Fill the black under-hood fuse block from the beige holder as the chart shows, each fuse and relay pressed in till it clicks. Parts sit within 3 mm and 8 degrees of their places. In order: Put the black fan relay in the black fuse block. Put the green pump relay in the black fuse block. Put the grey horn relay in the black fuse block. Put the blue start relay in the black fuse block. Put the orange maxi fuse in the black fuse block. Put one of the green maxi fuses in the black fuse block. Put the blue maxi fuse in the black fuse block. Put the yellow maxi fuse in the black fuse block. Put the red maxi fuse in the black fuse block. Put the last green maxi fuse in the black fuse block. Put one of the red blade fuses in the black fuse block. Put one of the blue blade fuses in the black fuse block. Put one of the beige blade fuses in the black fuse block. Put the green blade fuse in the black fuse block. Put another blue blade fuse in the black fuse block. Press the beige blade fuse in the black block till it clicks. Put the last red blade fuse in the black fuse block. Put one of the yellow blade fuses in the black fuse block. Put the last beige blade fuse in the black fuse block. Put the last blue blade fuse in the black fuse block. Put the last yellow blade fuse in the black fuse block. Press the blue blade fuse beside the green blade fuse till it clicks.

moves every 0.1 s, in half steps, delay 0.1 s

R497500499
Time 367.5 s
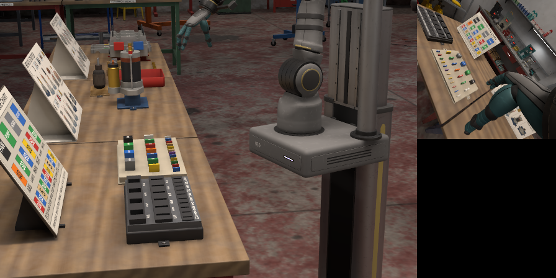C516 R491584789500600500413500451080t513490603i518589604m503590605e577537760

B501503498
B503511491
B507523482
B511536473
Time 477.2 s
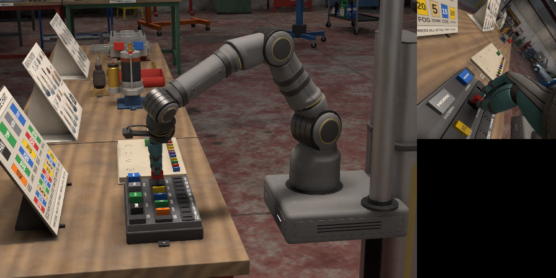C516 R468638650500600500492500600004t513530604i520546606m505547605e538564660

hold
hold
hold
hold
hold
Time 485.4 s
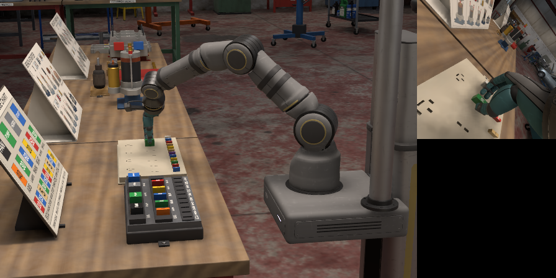C516 R455649758500600500487500599018t513524604i520555605m506554605e523575694

Rt500502500i500498500m500498500
Rt500505500i500496500m500495500
hold
Rt500504500i500496500m500495500
Rt500504500i500496500m499495500
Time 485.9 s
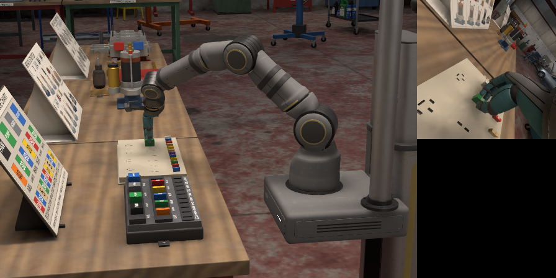C516 R455649758500600500487500599010t513528604i520552605m506550605e523575694

Rt500504500i500496500m500495500
Rt500499500i500496500m499500500
Rt500503499i500499500m500498499
Rt501510497i499497499m499496498
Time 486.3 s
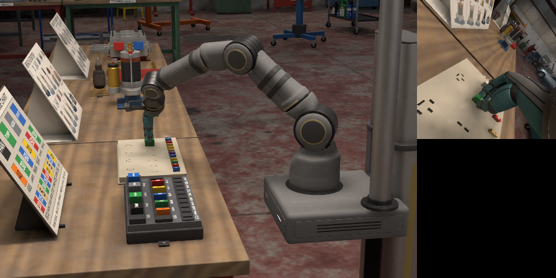C516 R455649758500600500487500599007t513528605i520548605m505548606e523575694

Rt501516494i499495497m500493496
Rt502517494i499494497m499492496
Ri499493497m499491496
Rt501515494
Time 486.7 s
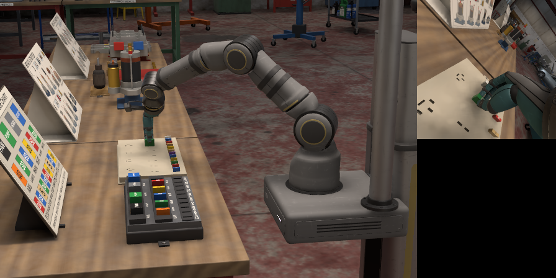C516 R455650758500600500487500599004t513531604i520548605m505547605e523575694

hold
hold
R500490500
R502478499
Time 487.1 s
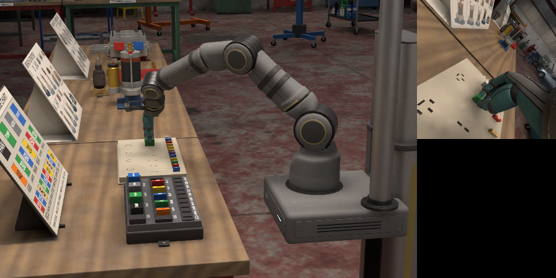C516 R455649758500600500487500599004t513531604i520548605m504547605e523575694

R500458496
R502438487
R505426461500498500500
R510424429
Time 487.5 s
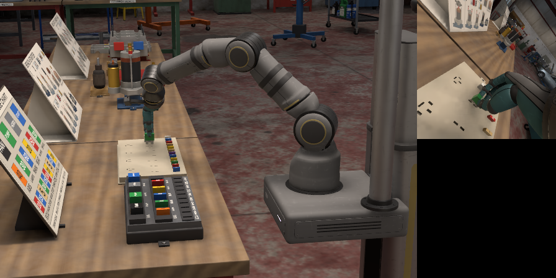C516 R455643757499600500487500599004t513531604i520548605m504547605e525573693

R514442393
R518464366499498498500
R519484352499498498500
R520494345499496498500
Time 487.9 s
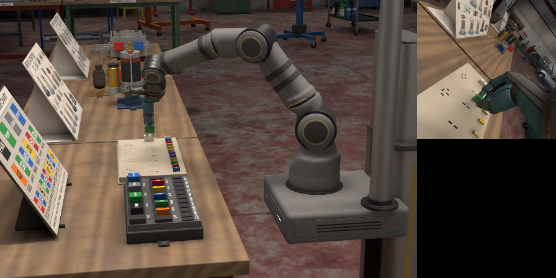C516 R457635742499600500486500599004t513531604i520548605m504547605e531566687

R522498344
R523500341
R523500341499498498500
R523500341499498498500
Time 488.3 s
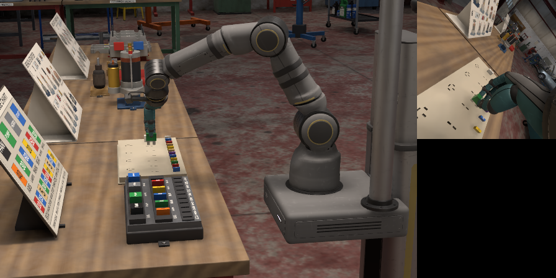C516 R460634718499600500484500599004t513531604i520548605m504547605e539561679

R522500344
R521500342500496500500
R521500342e510496477
R522500344
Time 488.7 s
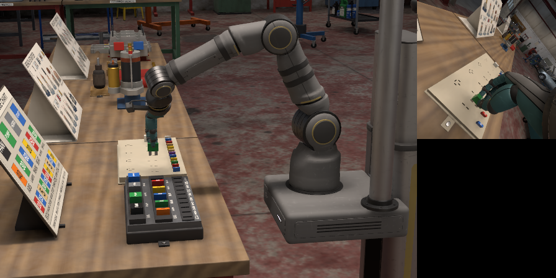C516 R463634694499600500483500598004t513531604i520548605m504547605e543559673

R520500349499498498500
R518504359499498498500
R515510379
R513518405499498498500
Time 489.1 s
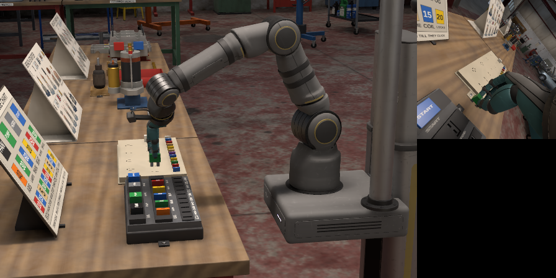C516 R466634671500600500481500598004t513531604i520548605m504547605e543559670

R509524439
R506528468
R501522488
R499516498
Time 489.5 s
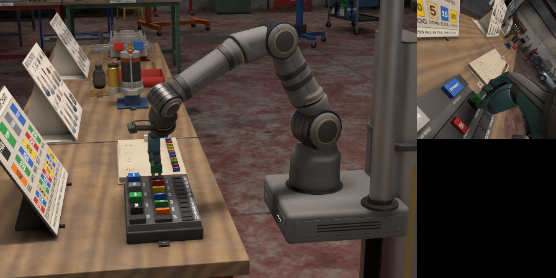C516 R467638661500600500481500598004t513531604i520548605m504547605e541561666

hold
Rt500515495
hold
hold
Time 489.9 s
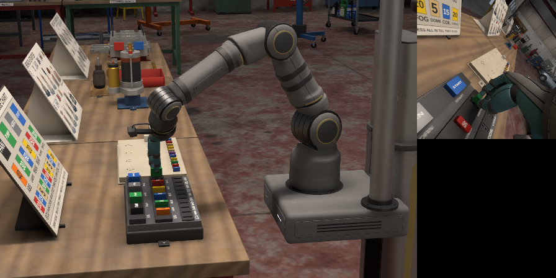C516 R467640661500600500481500598004t513531604i520548605m504547605e541561665

hold
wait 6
R499500503500498500500
R499502503501496497500
R499506503
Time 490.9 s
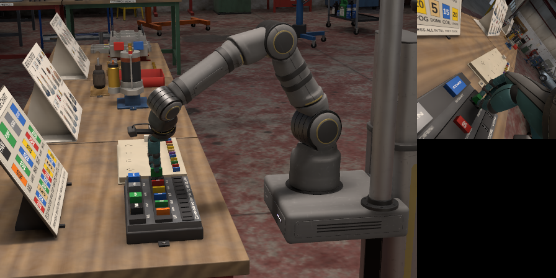C516 R467640661500600500480500598004t513531604i520548605m504547605e541561665

R498510501
R498510501
hold
hold
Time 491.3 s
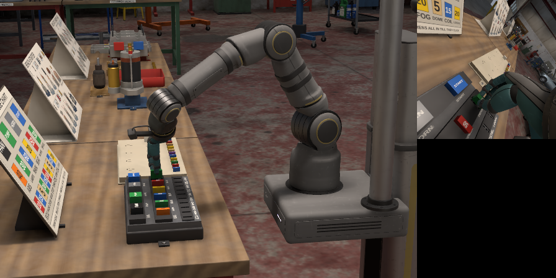C516 R467641661501600500479500598004t513531604i520548605m504547605e540562665

hold
R500504500t501518492i498490496m500490494
R499508498t502528486i497486494m500485492
R499516498t503529484i497485493m499485491
R499522498
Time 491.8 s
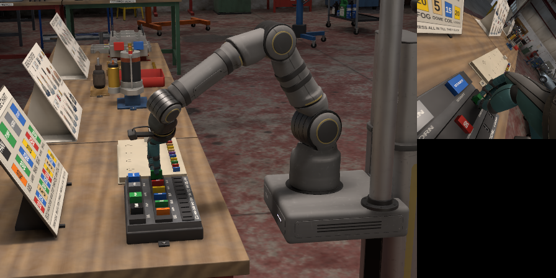C516 R467641661501600500479500598003t513531604i520548605m504547605e540562665

R500528500t503529485m500485491
R500530500m497486493
R499528498
R499522498
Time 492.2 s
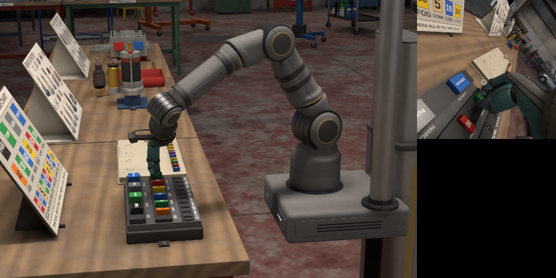C516 R467643661501600500479500598003t514531604i522547604m506546604e539562665

R497506499t503530484i495488495
R497496499
R498494501
R498494501
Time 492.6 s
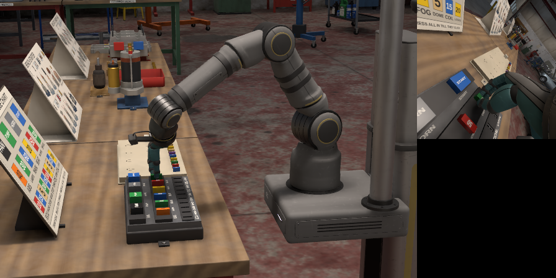C516 R467644661501600500479500598003t514531604i521547604m508546605e539562665

hold
hold
R498498501t502523490i498489496m496488494
Rt500508497i499496498m498496498
R498498501t500499500i500501500m501500500
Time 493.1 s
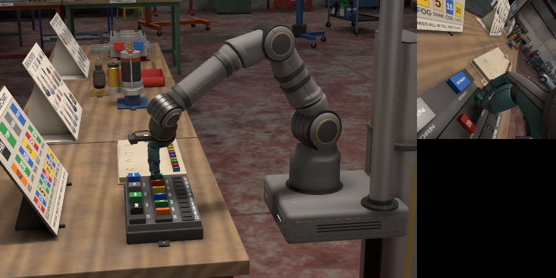C516 R467644661501600500479500598003t514531604i520548605m507547605e539562665

R498496501t500499500i500501500m502501500
R498492501t500499500i500502500m501502500
R499486503t500499500i500502500m501502500
R503478514t501496500i500504500m501504499
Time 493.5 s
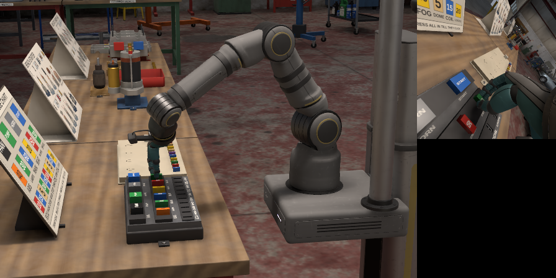C516 R467643661501600500479500598008t513529604i520550605m508549606e539562665

R508472532501502502500i500503500
R515474562503502501500t500497500i500501500m500504500
R520480589503504501500t499499500m498502500
R524488614504506500500
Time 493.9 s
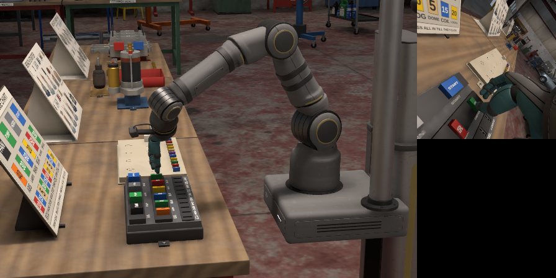C516 R468640665501600501479500598015t514525604i520553605m509552605e542561667

R529494627505506502500i500501500m498500500
R531498635505506502500m498500500
R531504635505506502500
R531518631505506502500
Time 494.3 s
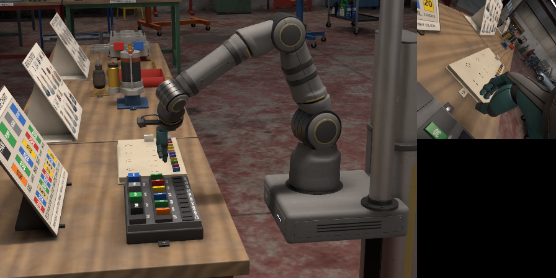C516 R472638683500600503482497598016t513525604i520553605m506553605e548557672

R528534621505506502500
R522552593503506501500
R514562561503506501500
R507558530
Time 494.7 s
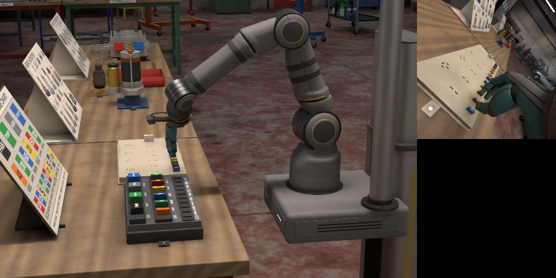C516 R476642701499600505485495599016t513525604i520554605m505554605e550556675

R503548514
R500532504
R499520503
hold
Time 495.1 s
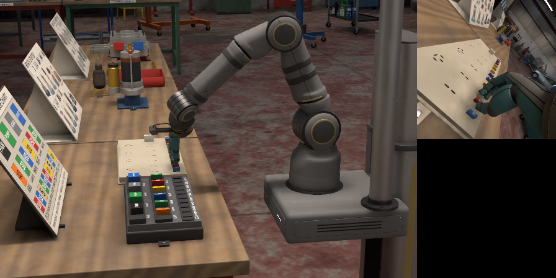C516 R477650705499600506487494599016t513525604i520554605m505554605e546558675

R500504500
hold
hold
hold
Rt500503500i500498500m500497500
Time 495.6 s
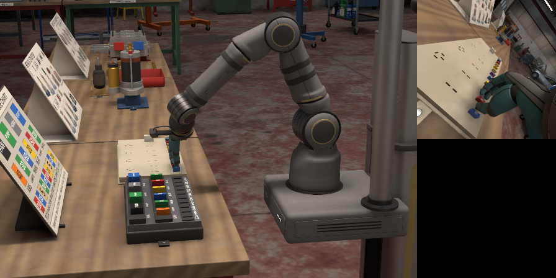C516 R477651705499600506487494599016t513525604i520554605m505554605e545558675

Rt500505500i500496500m500495500
hold
Rt499505500i500496500m500495500
Rt499504500i500496500m500495500
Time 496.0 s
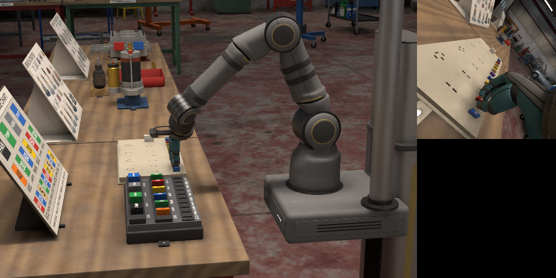C516 R477651705499600506487494599008t513529604i520550605m505549605e545558675

Rt500504500i500496500m500495500
Rt500502500i499495500m500495500
Rt500504499i499499500m500498499
Rt501511496i499497498m499496497
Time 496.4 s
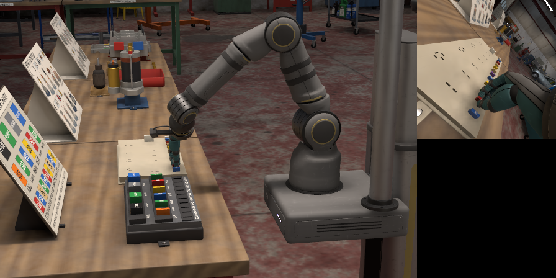C516 R477651705499600506487494599002t513531605i520547606m506545606e545558675

Rt502518493i498494497m499494496
Rt502518492m499492495
Ri498492497
hold
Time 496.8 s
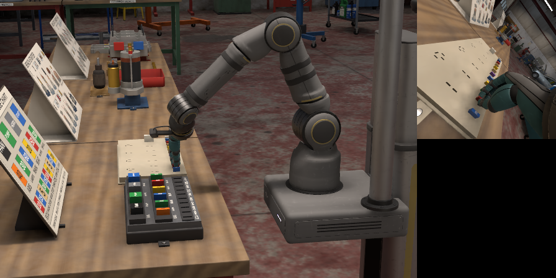C516 R477651705499600506487494599000t513534604i520547605m505545605e545558675

Rt501516494
hold
hold
R498492501
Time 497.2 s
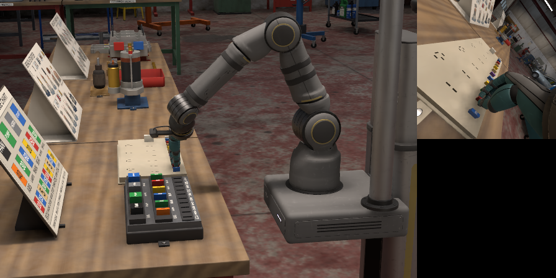C516 R477651705499600506487494599000t513533604i519547605m505545605e545558675

R500480500
R499458494
R501442484
R504432452500498500500
